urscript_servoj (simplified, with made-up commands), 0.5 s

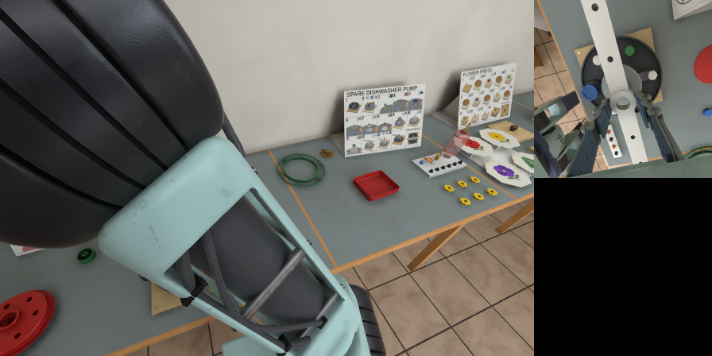R joints -72 25 -50 111 23 55 99, 403 222 223, -1 -1 -100, 100 3 -1, 45. Torso joints 439. Base. Camera -3 110 727, 67 -22 -71, -31 -95 0
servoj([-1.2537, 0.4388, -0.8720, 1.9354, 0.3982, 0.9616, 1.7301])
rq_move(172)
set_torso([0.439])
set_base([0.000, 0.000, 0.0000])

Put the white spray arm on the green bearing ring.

servoj([-1.2566, 0.4837, -0.8615, 1.9455, 0.4547, 0.9234, 1.7045])
rq_move(190)
